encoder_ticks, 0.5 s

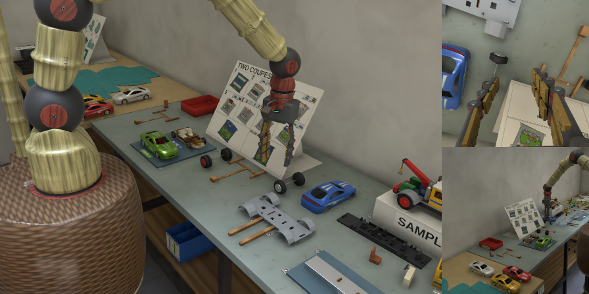R joints 17 14 37 85 1 45 -39, 578 -164 98, -1 1 -100, -37 93 1, 60. Torso joints 190. Base. Camera -147 -896 647, 52 72 -46, 81 -58 1
2241,2207,2469,3016,2055,2555,1604,60,190,0,0,2048

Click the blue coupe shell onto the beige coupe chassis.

2342,2368,2396,2837,2055,2641,1714,60,190,0,0,2048
